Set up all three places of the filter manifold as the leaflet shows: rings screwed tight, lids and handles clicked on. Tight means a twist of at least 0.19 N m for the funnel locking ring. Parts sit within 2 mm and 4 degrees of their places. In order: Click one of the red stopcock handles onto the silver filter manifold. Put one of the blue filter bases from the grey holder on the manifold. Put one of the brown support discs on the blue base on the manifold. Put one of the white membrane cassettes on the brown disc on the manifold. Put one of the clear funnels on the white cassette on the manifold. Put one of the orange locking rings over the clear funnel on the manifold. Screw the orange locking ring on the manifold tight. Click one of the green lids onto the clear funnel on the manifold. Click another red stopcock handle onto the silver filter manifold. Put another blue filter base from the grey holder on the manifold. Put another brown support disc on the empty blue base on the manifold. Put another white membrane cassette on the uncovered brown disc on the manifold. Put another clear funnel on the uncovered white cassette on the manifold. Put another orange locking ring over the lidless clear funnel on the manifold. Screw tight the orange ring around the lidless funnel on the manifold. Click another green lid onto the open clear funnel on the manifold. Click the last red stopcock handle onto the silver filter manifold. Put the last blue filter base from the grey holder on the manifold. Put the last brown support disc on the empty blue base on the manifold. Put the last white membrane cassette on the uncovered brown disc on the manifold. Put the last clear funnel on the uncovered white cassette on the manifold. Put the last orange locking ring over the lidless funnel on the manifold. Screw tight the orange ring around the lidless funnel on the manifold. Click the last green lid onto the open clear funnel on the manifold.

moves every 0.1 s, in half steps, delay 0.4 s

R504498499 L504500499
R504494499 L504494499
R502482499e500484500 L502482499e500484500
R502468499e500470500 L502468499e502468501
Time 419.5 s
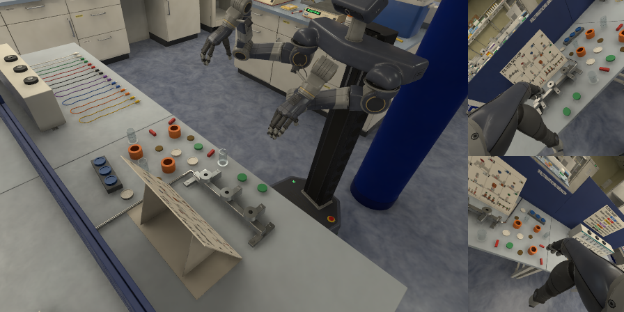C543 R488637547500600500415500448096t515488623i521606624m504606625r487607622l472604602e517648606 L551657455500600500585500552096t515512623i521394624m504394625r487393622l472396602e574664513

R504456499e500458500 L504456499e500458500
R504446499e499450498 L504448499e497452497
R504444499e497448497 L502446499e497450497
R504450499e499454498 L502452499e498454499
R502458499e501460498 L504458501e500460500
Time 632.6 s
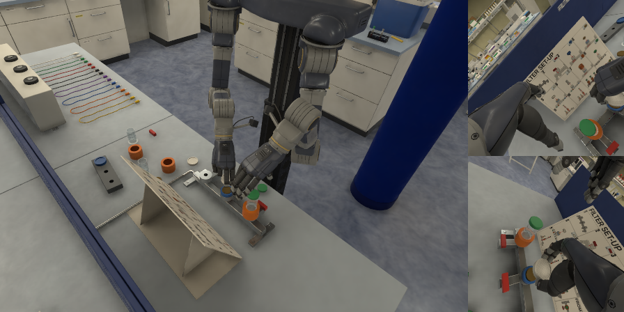C543 R502686419500600500508500400040t515519624i524574626m506574625r490543556l478542551e491666515 L520652384500600500588500548096t515512623i521394624m504394625r487393622l472396602e568662431

R497516503
R497536503
R499554504
R499564504
R499548504
R501522502
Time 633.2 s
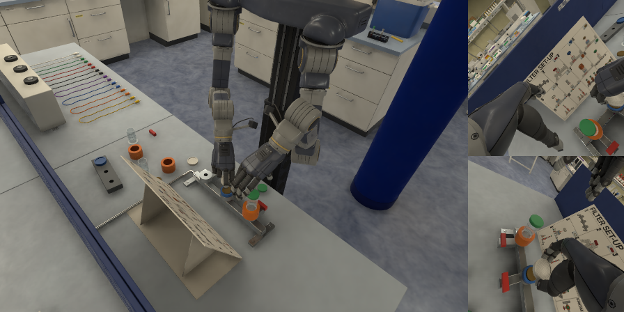C543 R502688419500600500508500400040t515519624i524574626m506574625r490543556l478542551e491666516 L520652383500600500588500548096t515512623i521394624m504394625r487393622l472396602e568662431

R501508502
R501504502
Rt500514497i499491498
hold
hold
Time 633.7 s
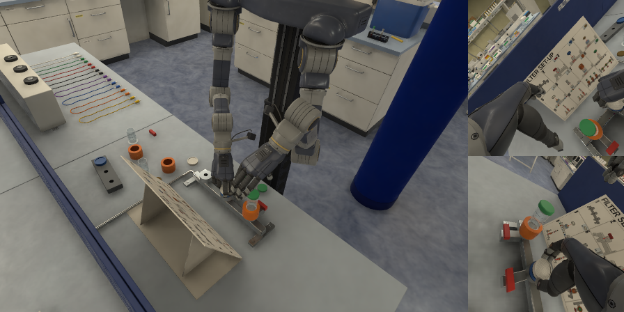C543 R502700419500600500508500400040t516519624i524574626m506574625r490543556l478542551e491667520 L520652383500600500588500548096t515512623i521394624m504394625r487393622l472396602e568662431

Rt500507499i500496499m500497499
Rt501500500i500501500m500501500
Rt501499500i500502500m500502500
Rt500498500i500503500m500503500
Rt500497500i500504500m500504500
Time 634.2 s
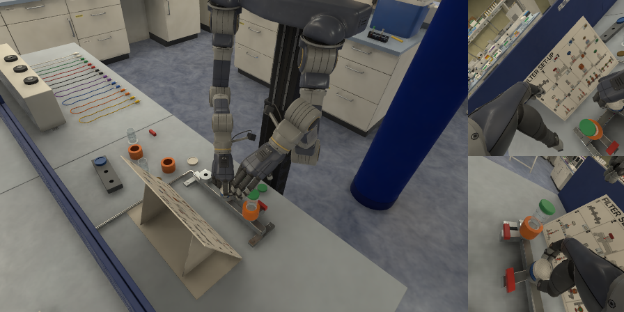C543 R502700419500600500508500400040t515519624i524573625m506574625r490543556l478542551e491667520 L520653383500600500588500548096t515512623i521394624m504394625r487393622l472396602e568662431

Rt500494500i500507500m500506500r500499502l500499501
Rt500495500r500497503l501497503
Ri499503500r500498506l500499504
Rr500499504l500499503
Rl500501504
Rr500500502l501499504
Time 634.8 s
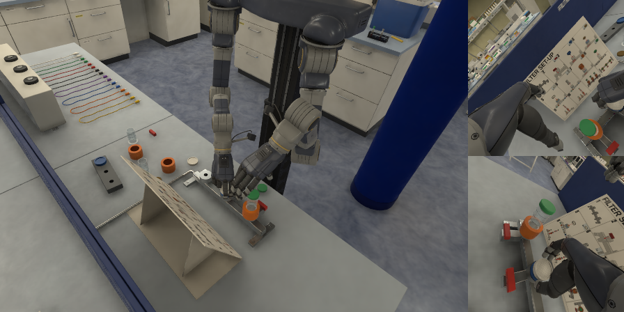C543 R502700419500600500508500400055t515512624i524582625m506581625r490541558l478540552e491667520 L520653383500600500588500548096t515512623i521394624m504394625r487393622l472396602e568662431

Rl501499504
R499496502r500500502
Rr500500502
R499488504r500500502
R498472506500502500500r500500502
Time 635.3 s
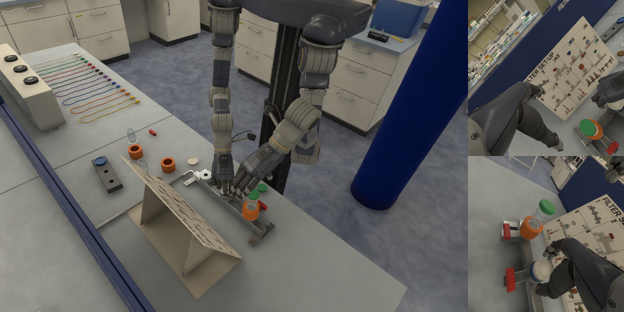C543 R502700419500600500508500400057t515511624i523583625m506582625r490540563l478539558e491667520 L520652383500600500588500548096t515512623i521394624m504394625r487393622l472396602e568662431

R482458518500510500500
R455454539500520500500
R433464557500526500500
R422480564500528500500
R419494567502528501500
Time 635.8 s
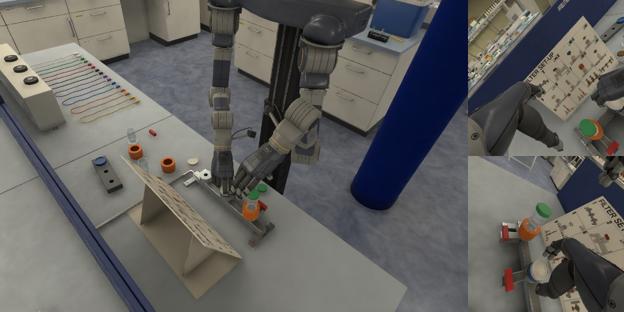C543 R501696419500600500506500400057t515511624i523583625m506582625r490540566l479539560e491667520 L520653383500600500588500548096t515512623i521394624m504394625r487393622l472396602e568662431

R417498567502530501500
R417500567500530500500
R417500567500528500500
R419500567502528501500
R419498567502528501500
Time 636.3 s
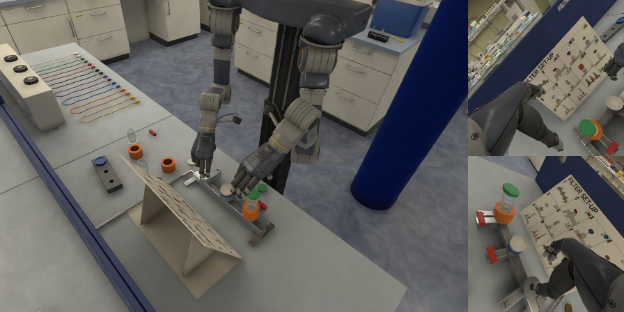C543 R482690435500600500481500402057t515511624i523583625m506582625r490540566l479539560e492669531 L519652384500600500588500548096t515512623i521394624m504394625r487393622l472396602e568662431

R418498565499528502500
R418500565499528502500
R419500567502528501500
R419500567502530501500
R419500565500530500500
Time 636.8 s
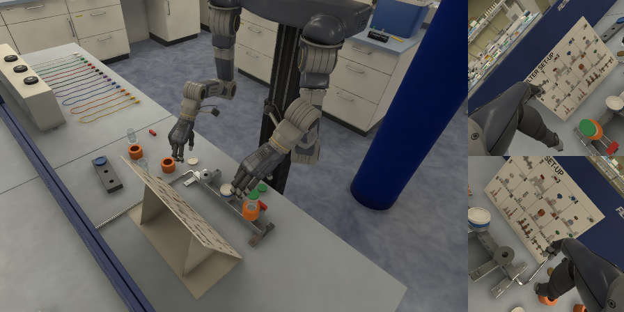C543 R459689453500600500455500411057t515511624i523583625m506582625r490540566l479539560e496669542 L520652383500600500588500548096t515512623i521394624m504394625r487393622l472396602e568662431

R419498565500528500500
R419498565500528500500
R418500565499528502500
R417500567501528502500
R419498567502528501500
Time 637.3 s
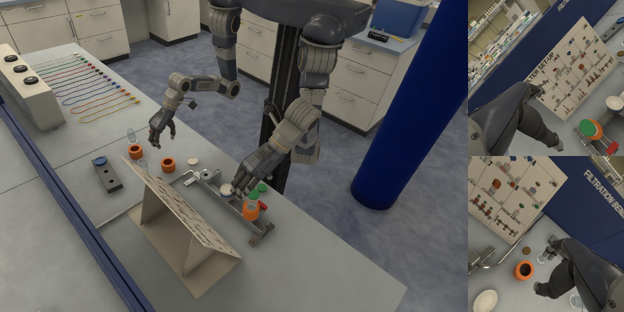C543 R436690471501600500432500427057t515511624i523583625m506582625r490540566l479539560e500669545 L519652384500600500588500548096t515512623i521394624m504394625r487393622l472396602e568662431

R419500565500530500500
R419500565499530502500
R419500565501528502500
R419502565502528501500e459496456
R431510556500526500500e465494462
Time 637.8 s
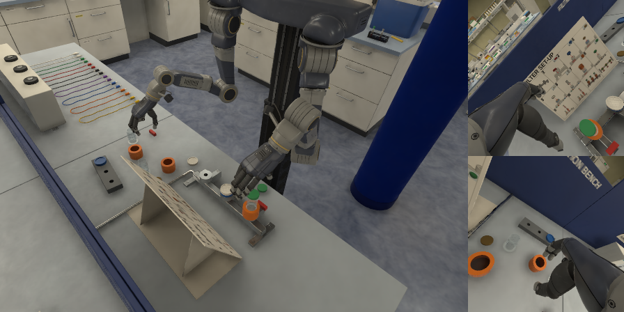C543 R413690489501600500415500448057t515511624i523583625m506582625r490540566l479539560e497669538 L519652384500600500588500548096t515512623i521394624m504394625r487393622l472396602e568662431

R452520540499520502500
R473520525501512502500
hold
hold
hold
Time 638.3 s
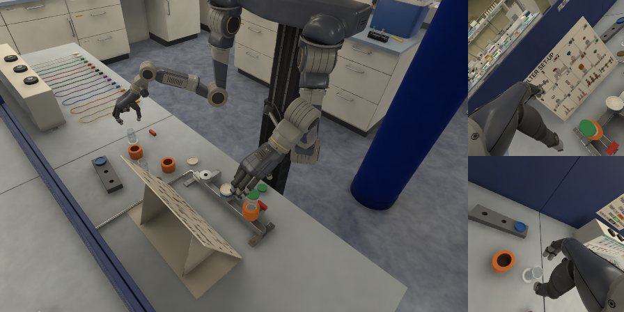C543 R392692505501600500404501471057t515511624i523583625m506582625r490540566l479539560e488669528 L519652384500600500588500548096t515512623i521394624m504394625r487393622l472396602e568662431

R502500501500500500500
R500510500
R499526498
R501546498
R502566501
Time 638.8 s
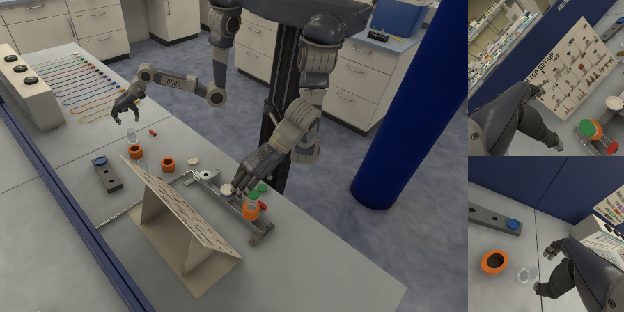C543 R390694507500600500403500475057t515511624i523583625m506582625r490540566l479539560e487668528 L520652384500600500588500548096t515512623i521394624m504394625r487393622l472396602e568662431

R501578502
R501580502
R502566501
R502538501
R502516501
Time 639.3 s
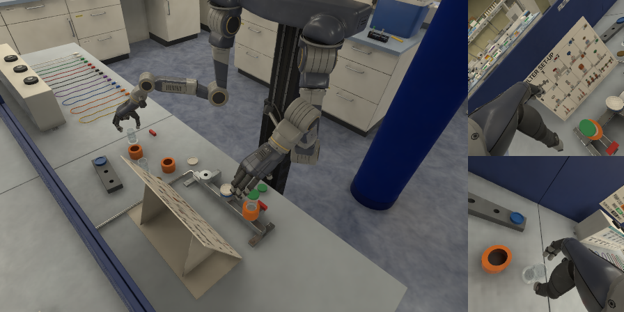C543 R389706507500600500403500475057t515511624i523583625m506582625r490540566l479539560e489669529 L519652384500600500588500548096t515512623i521394624m504394625r487393622l472396602e568662431

hold
hold
R501498502
hold
Rt500509500i500492500m500492500
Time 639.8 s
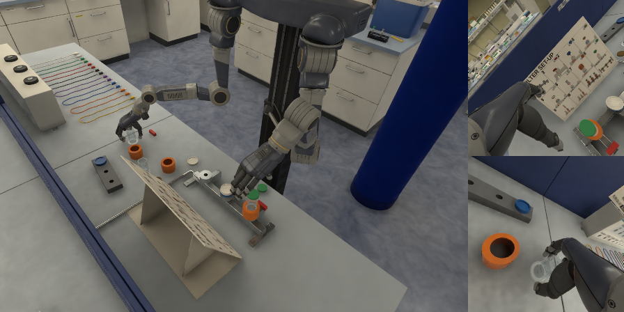C543 R389718507500600500403500475057t515511624i523583625m506582625r490540566l479539560e490669531 L519652384500600500588500548096t515512623i521394624m504394625r487393622l472396602e568662431

Rt500512500i500488500m500488500
Rt500512500i500488500m500488500
Rt500510500i500488500m500488500
Rt500509500i500495500m500495500
Rt500502499i500499499m500499499
Rt501511497i499496498m500496497r500500498l500501498
Rt502518495i499492498m500492497r500500497l501500497
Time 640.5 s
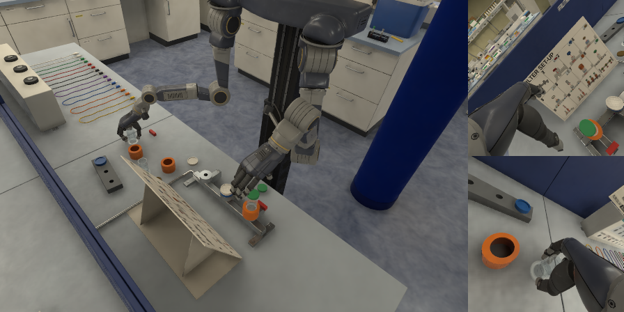C543 R389718507500600500403500475033t515522624i523570625m506570625r490540566l479539560e490669531 L519652384500600500588500548096t515512623i521394624m504394625r487393622l472396602e568662431

Rt502520495i499490498m500490497l501500497
Rt501521495i499489498m500489497r500500497l501500497
Rt501521494i499489497r500500497
Rr500500497l500500498
Ri498489497r500500497l500500498
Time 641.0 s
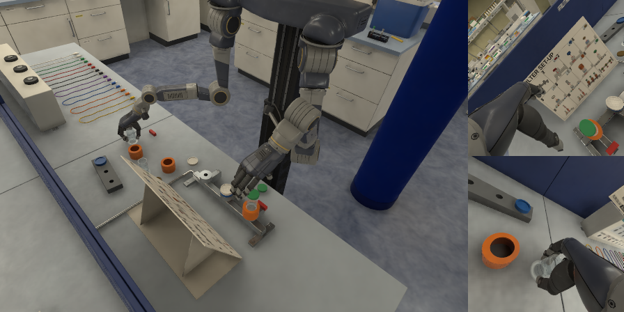C543 R389718507500600500403500475030t516524624i524569625m506569625r490540564l479539557e490669531 L519652384500600500588500548096t515512623i521394624m504394625r487393622l472396602e568662431

hold
Rt503521494m499489496r499501497l500501498
hold
hold
Rr500501499l500501499
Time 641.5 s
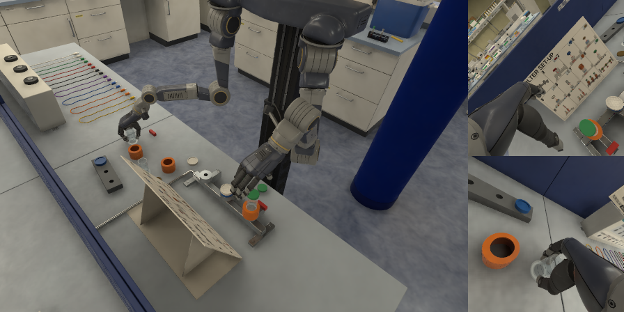C543 R390718507500600500403500475029t515524624i524568625m506568625r491540559l479539554e490669531 L519652384500600500588500548096t515512623i521394624m504394625r487393622l472396602e568662431

hold
R502498501
Rt502521494r500502499l500501499
hold
hold
R504480499500498500500
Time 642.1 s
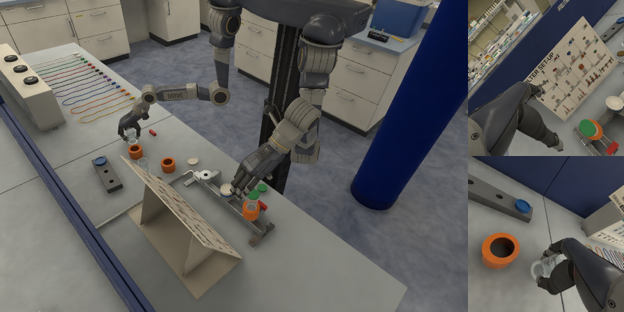C543 R390718507500600500403500475029t516524624i524568625m506568625r490542557l478541551e490669531 L519652384500600500588500548096t515512623i521394624m504394625r487393622l472396602e568662431

R507456498500492500500
R518432489500484500500
R532418478500478500500
R548420466500474500500
R560430455498472499500
R568444448498474499500
R573454445501474498500
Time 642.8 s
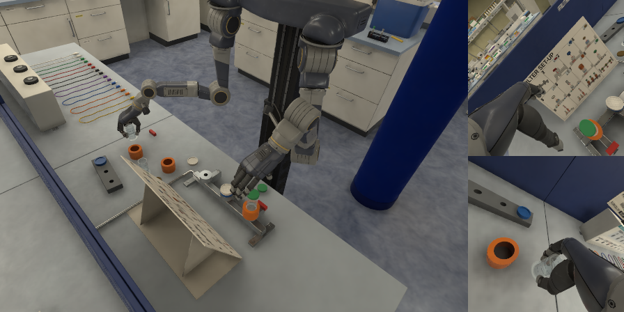C543 R391710505500600500405500469029t516524624i524568625m505568625r490543556l478542551e491669531 L519652384500600500588500548096t515512623i521394624m504394625r487393622l472396602e568662431

R576462442501472498500
R579468440500472500500
R579474440500474500500
R579478440499474498500
R581480441499474498500
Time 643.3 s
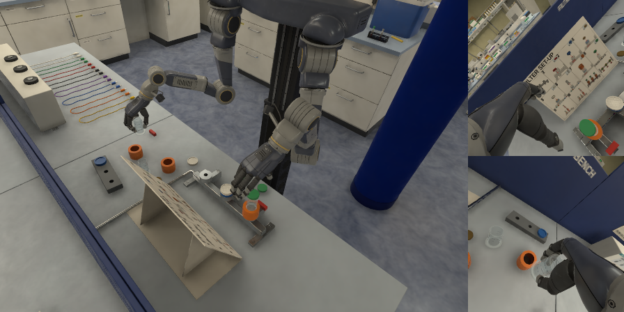C543 R408692493500600500416500446029t516524624i524568625m505568625r490543556l478542551e495669536 L519652384500600500588500548096t515512623i521394624m504394625r487393622l472396602e568662431

R581482441498474499500
R581484441500474500500
R581488441501474498500
R579488438499474498500t500520494
R579490438500474500500
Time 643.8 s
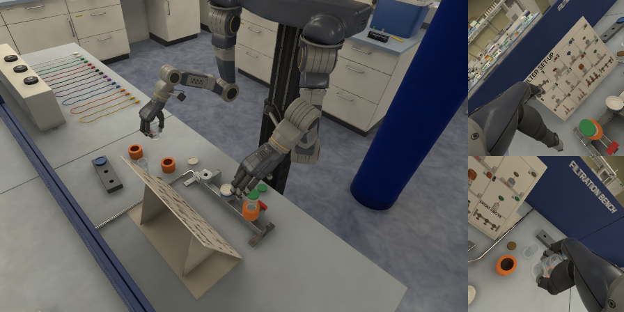C543 R432684474500600500434500425029t516524624i524568625m505568625r490543556l478542551e498669541 L519652384500600500588500548096t515512623i521394624m504394625r487393622l472396602e568662431

R581492439500474500500
R581492441498472499500
R581492441498474499500
R581496441500474500500
R581496439500474500500
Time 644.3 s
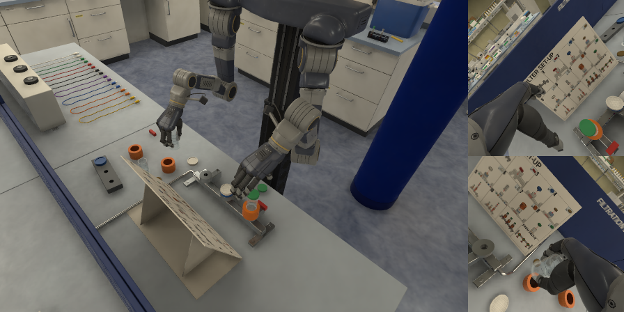C543 R452682458500600501452500412029t515524624i524568625m505568625r490543556l478542551e496669540 L519652384500600500588500548096t515512623i521394624m504394625r487393622l472396602e568662431

R581496439499474498500
R581496441499474498500
R581496441498474499500
R581498441498474499500e504490447
R578498442498474499500
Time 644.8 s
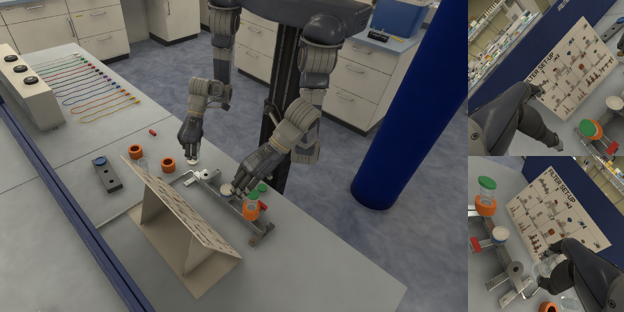C543 R474680441499600501476500403029t515524624i524568625m505568625r490543556l478542551e492669531 L520652384500600500588500548096t515512623i521394624m504394625r487393622l472396602e568662431

R564498455498478499500
R543498469500486500500
R521498486
R505498497498498499500
hold
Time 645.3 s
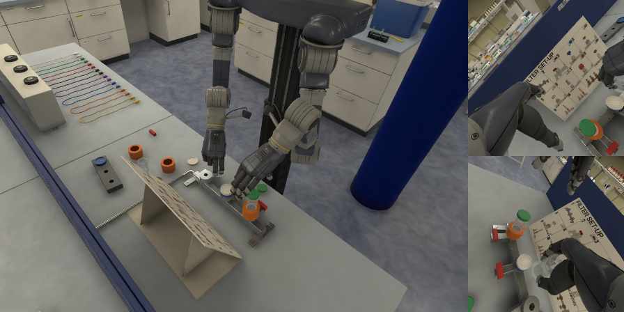C543 R496680423500600500501500400029t515524624i524568625m505568625r490543556l478542551e491666517 L520653383500600500588500548096t515512623i521394624m504394625r487393622l472396602e568662431

hold
hold
hold
hold
hold
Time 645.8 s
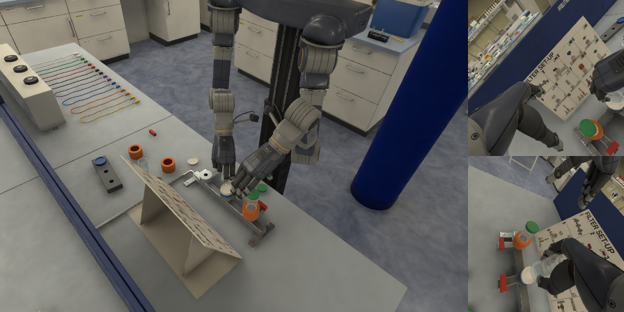C543 R502680419500600500508500400029t515524624i524568625m505568625r490543556l478542551e492665512 L520652383500600500588500548096t515512623i521394624m504394625r487393622l472396602e568662431

hold
R498516506
R496536505
R497552503t502520495i498488497
R499560504
R501546504
R501524502
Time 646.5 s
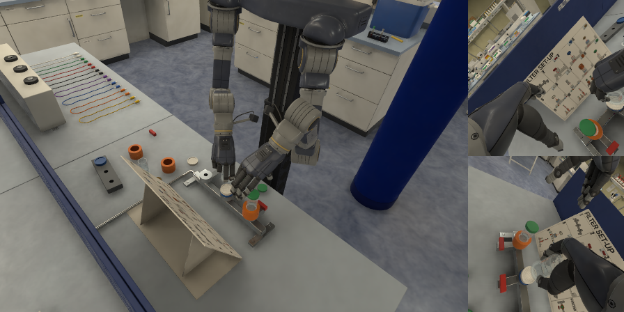C543 R502681419500600500508500400029t515524624i524568625m505568625r490543556l478542551e492665513 L520652383500600500588500548096t515512623i521394624m504394625r487393622l472396602e568662431

R502512499
R503506497
R504504501
R506502506
R505502512
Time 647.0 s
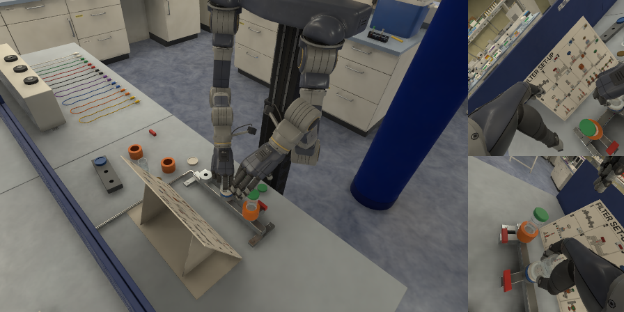C543 R502694419500600500508500400029t515524624i524567625m505567625r490543556l478542551e492667518 L520652383500600500588500548096t515512623i521394624m504394625r487393622l472396602e568662431

R502502513
R496502513
R493502510
R490502505
R489502501
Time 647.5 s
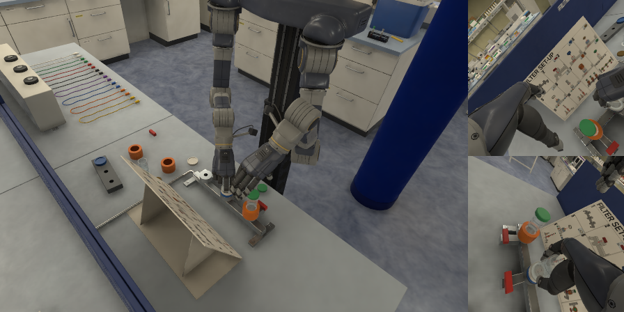C543 R503695419500600500508500400029t515524624i524567625m505567625r490543556l478542551e492667519 L520653383500600500588500548096t515512623i521394624m504394625r487393622l472396602e568662431

R492502498
R497502495
R502502494t501522494m501491497
R505502497
R505502506
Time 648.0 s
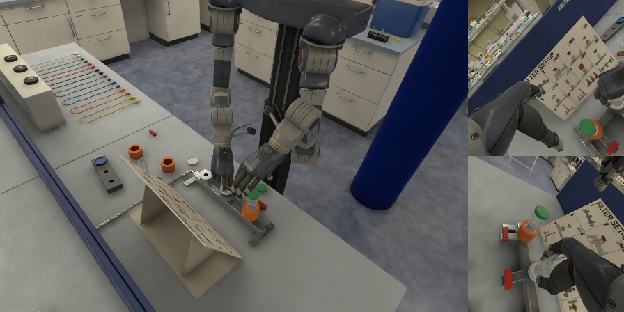C543 R501695420500600500508500400029t516524624i524567625m505567625r490543556l478542551e492667519 L520652383500600500588500548096t515512623i521394624m504394625r487393622l472396602e568662431

R503502511
hold
hold
hold
hold
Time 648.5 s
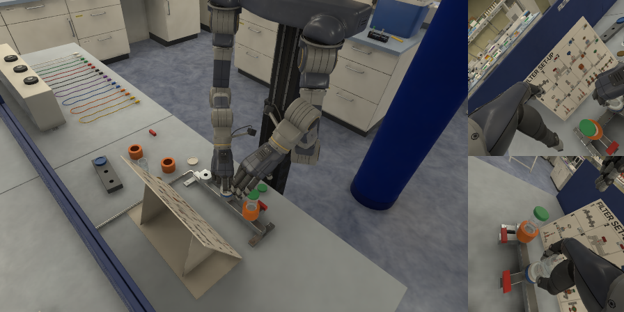C543 R502695419500600500508500400029t516524624i524567625m506567625r490543556l478542551e492667518 L519653383500600500588500548096t515512623i521394624m504394625r487393622l472396602e568662431

hold
R499498502500500500500
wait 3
R501500504t501518495i498491497m500493497 L517498493500496500500
Rt500508498i499496499m500497499 L539498481500490500500
R501500504t500499500i500501500m500501500 L564498467500482500500
Rt500498500i500502500m500502500 L584498457500476500500
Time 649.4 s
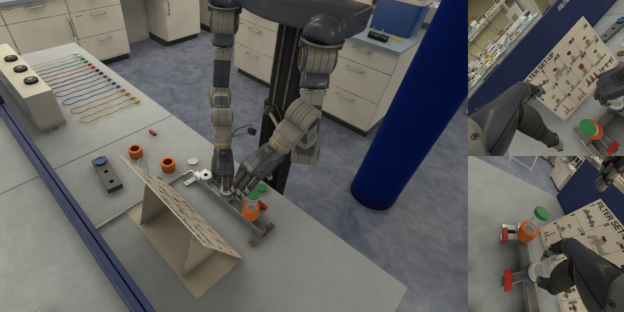C543 R502694419500600500508500400029t516524624i524567625m506567625r490543556l478542551e492667519 L520653383500600500588500548096t515512623i521394624m504394625r487393622l472396602e568662431

R501498504t500497500i500503500m500503500 L592498451498474499500
R501494504t500496500i500503500m500504500 L593498449498474499500
R501478502t500491500i500510500m500511500r500498504l500499503 L593498449501474498500
R499458504t500484500i500518500m500517500r500499503 L592498451501474498500
R491432508500506500500t500484500i500518500m500517500r500498507l501498506 L592498451498474499500
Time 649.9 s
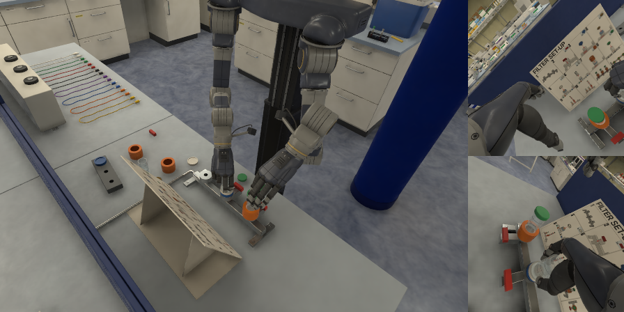C543 R502694420500600500508500400033t516521624i524570625m506569625r490543556l478542551e492667519 L535652374499600500579500561096t515512623i521394624m504394625r487393622l472396602e572662431

R477414514500512500500m500511500r500499505l500499503 L592498451498474499500
R450432533500518500500r500500504l501498503 L592498451498474499500
R424464552500524500500r500500502l501499503 L592498451501474498500
R410486561502526501500r500500502 L592498451499474498500
R406494561502524501500 L592496453498474499500e532478478
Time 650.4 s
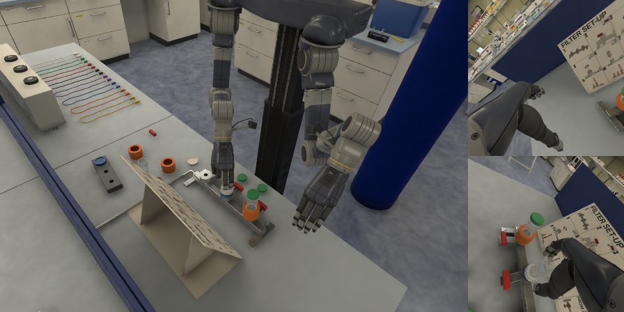C543 R501683420500600500505500400070t515504624i524590626m506589625r490541562l478540556e491666515 L561653359500600500562500579096t515512623i521394624m504394625r487393622l472396602e578659426

R406498561500524500500r500499501l500500501 L592498451498474499500e534476479
R408500562500524500500 L588500452498474499500
R409500560502524501500 L570508463498478499500
R409500560502524501500 L547514477499486498500
R408500562500524500500 L522510490499492498500
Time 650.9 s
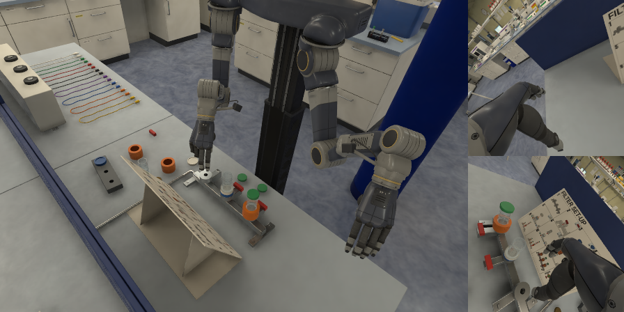C543 R479675434500600500483500401076t515501624i524592625m506592625r490541565l479539559e491668525 L587652345500600500540500591096t515512623i521394624m504394625r487393622l472396602e586653419

R408502562500524500500
R409504560500524500500
R409504560499526502500
R409506560501526502500
R410510561502524501500
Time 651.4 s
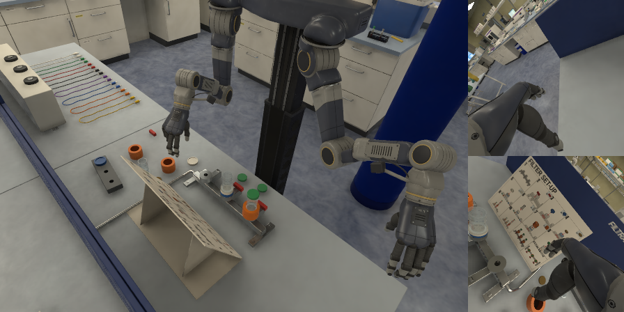C543 R456676449500600500463500407076t515501624i524592625m506592625r490540566l479539559e491669530 L601655337500600500527499596096t515512623i521394624m504394625r487393622l472396602e589650417

R409514558500524500500
R409516558500524500500
R411522559500524500500
R414532557499524502500
R420546555499524502500
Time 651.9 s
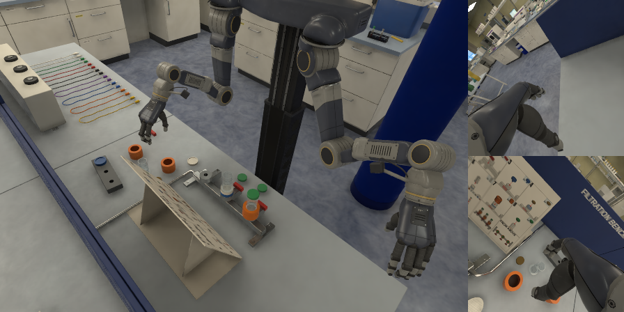C543 R430677465500600500442500419076t515501624i524592625m506592625r490540566l479539559e491669531 L601655337501600500527500596096t515512623i521394624m504394625r487393622l472396602e589650417

R431558548501524502500
R455558532501520502500
R478550516499514502500
R493528508499508502500
R499508504
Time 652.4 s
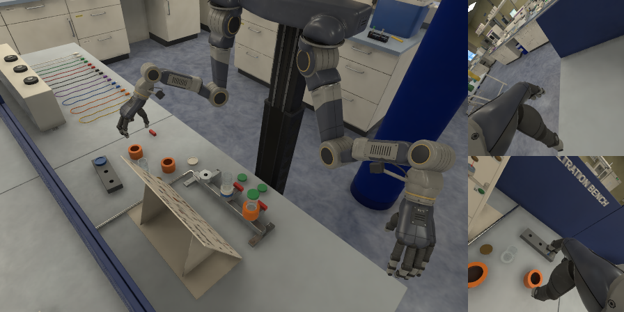C543 R406686480501600500425500434076t515501624i524592625m506592625r490540566l479539559e487668528 L601655337501600500527500596096t515512623i521394624m504394625r487393622l472396602e589650417

R499500502500500500500
hold
hold
R501500502
L499498504
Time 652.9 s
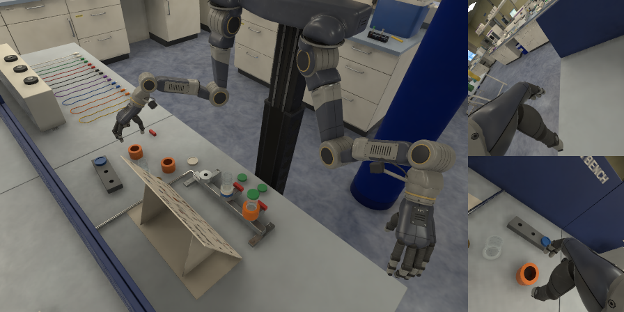C543 R399696485500600500418500443076t515501624i524592625m506592625r490540566l479539559e488669529 L601655337501600500527500596096t515512623i521394624m504394625r487393622l472396602e589650417

L499496504
hold
L499498504
L499498504
hold
R499508502
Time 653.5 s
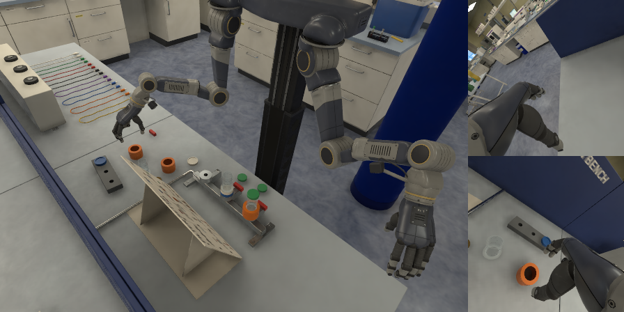C543 R399696485500600500418500443076t515501624i524592625m506592625r490540566l479539559e488669529 L601655337501600500527500596096t515512623i521394624m504394625r487393622l472396602e589650417

R498524499
R498542499
R499554502
R501560502
R501560502
R501548502
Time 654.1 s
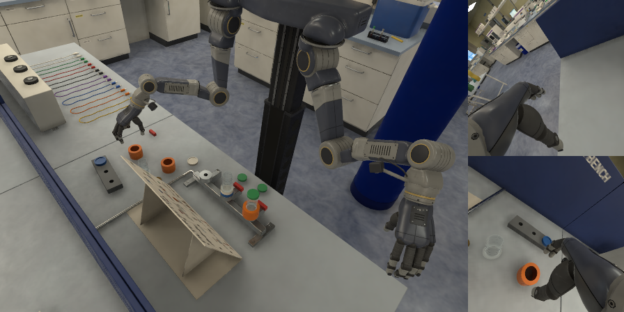C543 R399700484500600500418500443076t515501624i524592625m506592625r490540566l479539559e488669530 L601655337501600500527500596096t515512623i521394624m504394625r487393622l472396602e589650417

R501530502
R499516504
hold
hold
hold
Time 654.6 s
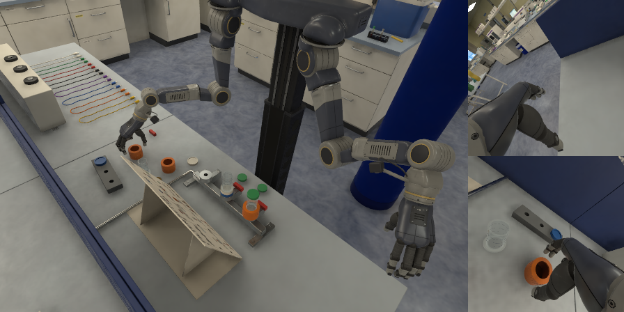C543 R399714484500600500418500443076t515501624i524592625m506592625r490540566l479539559e490669531 L601655337501600500527500596096t515512623i521394624m504394625r487393622l472396602e589650417

R501498502t500509500i500492500m500492500
Rt500513500i500488500m500488500
Rt499512500i500489500m500488500
Rt499511500i500489500m500489500
Rt500502500i500499500m500500499
Rt501508499i499499499m500499499r500501498l500501498
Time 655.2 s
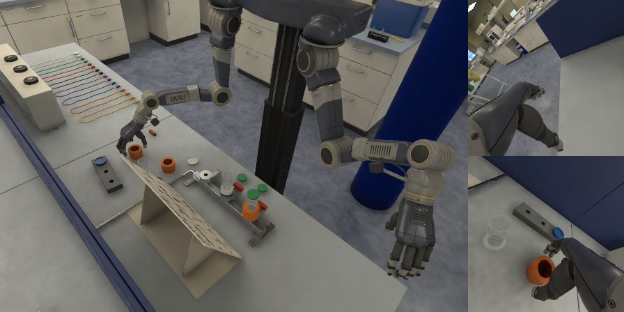C543 R399716484500600500418500443072t516503624i524590626m506590625r490540566l479539559e490669531 L601655337501600500527500596096t515512623i521394624m504394625r487393622l472396602e589650417

Rt502514498i499497499m500496498r500500497l501500497
Ri499494500m500494499r500500497l501500497
Rt501514499i499490500m500491499r500500497l501501497
Ri499490499r500500497l500500498
Rr500500497l500500498
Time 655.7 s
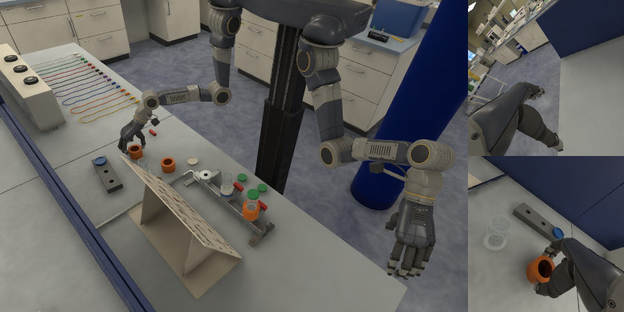C543 R399716484500600500418500443054t515512624i524581625m506581625r490540565l479539559e490669531 L601655337501600500527500596096t515512623i521394624m504394625r487393622l472396602e589650417

Rt500515498r500500497l500500498
hold
Rt500516498i500493500r500501498l500501498
hold
hold
